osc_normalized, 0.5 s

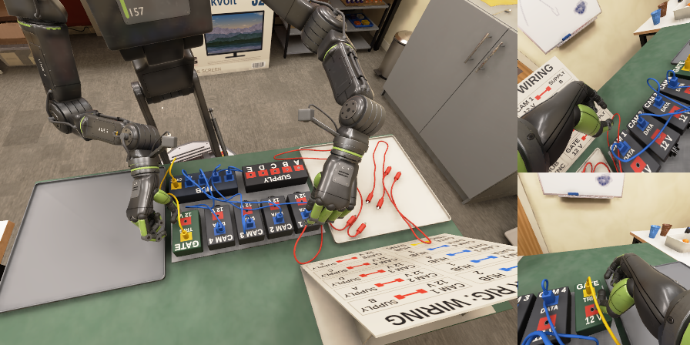R 537 -153 78, 57 28 -77, 65 -73 21, 12, tips 17 28 107, 17 67 108, 6 44 73, -10 40 66, -22 39 57. L 661 131 149, 4 -26 -97, -76 62 -20, 12, tips 15 -27 124, 15 -66 125, 6 -43 74, -10 -41 66, -21 -39 59. Base. Camera 800 -89 625, -48 29 -82, 45 89 5

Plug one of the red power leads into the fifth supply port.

[-0.064, -0.082, 0.291, 0.000, 0.000, 0.000, 0.74, 0.000, 0.000, 0.000, 0.002, -0.006, 0.002, 0.000, 0.000, 0.000, 0.000, 0.000, 0.000, -0.001, 0.000, 0.007, 0.000, -0.002, 0.000, 0.000, 0.000, 0.000, 0.74, 0.000, 0.000, 0.000, 0.000, 0.000, 0.000, 0.000, 0.000, 0.000, 0.000, 0.000, 0.000, 0.000, 0.000, 0.000, 0.000, 0.000, 0.000]
